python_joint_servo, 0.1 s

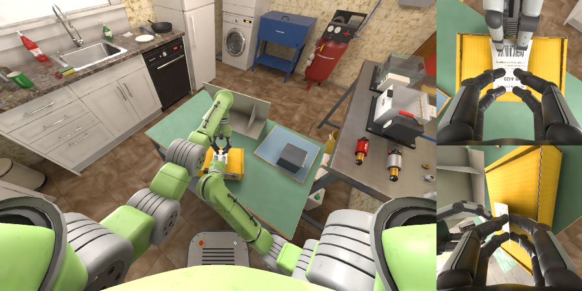R joints -50 -12 14 118 105 109 14, 451 -7 924, 73 -12 -67, -66 12 -74, 0, tips 18 -7 146, 18 5 146, -18 6 145, -18 -5 145. L joints -22 36 44 14 73 -155 -5, 523 -13 932, -38 3 -93, 9 100 0, 12, tips 19 14 147, 18 -14 147, -18 -13 146, -18 14 146. Torso joints 721. Base. Head 0 54. Camera 106 0 1558, 58 0 -81, 0 -100 0
right.servo_j([-0.874, -0.217, 0.247, 2.052, 1.832, 1.910, 0.242])
right.gripper.move(0.000)
right.move_thumb(0.018, -0.007, 0.146)
right.move_index(0.018, 0.005, 0.146)
right.move_middle(-0.018, 0.006, 0.145)
right.move_ring(-0.018, -0.005, 0.145)
left.servo_j([-0.388, 0.633, 0.770, 0.243, 1.273, -2.700, -0.086])
left.gripper.move(0.012)
left.move_thumb(0.019, 0.014, 0.147)
left.move_index(0.018, -0.014, 0.147)
left.move_middle(-0.018, -0.013, 0.146)
left.move_ring(-0.018, 0.014, 0.146)
torso.move(0.721)
base.move(0.000, 0.000, 0.000)
head.move(0.001, 0.949)

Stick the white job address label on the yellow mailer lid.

right.move_thumb(0.018, 0.006, 0.140)
right.move_index(0.018, -0.011, 0.138)
right.move_middle(-0.018, -0.009, 0.138)
right.move_ring(-0.018, 0.010, 0.137)
left.servo_j([-0.388, 0.628, 0.683, 0.319, 1.224, -2.645, -0.137])
left.move_middle(-0.018, -0.014, 0.146)
